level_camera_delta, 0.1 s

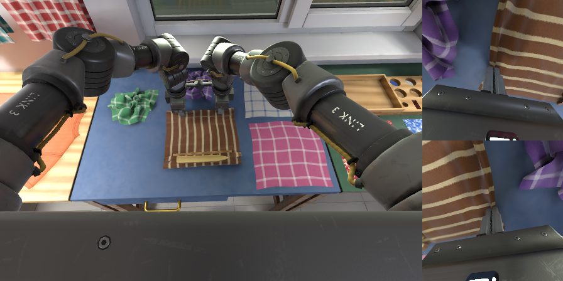R 36 680 501, 0 100 1, -5 -1 100, 2. L -118 680 492, 0 100 1, 4 1 -100, 2. Base. Head 0 62. Camera 1473, 0 88 47, 100 0 0

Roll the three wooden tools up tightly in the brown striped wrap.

R500501500500500500499 L500502500500500500499 E499500
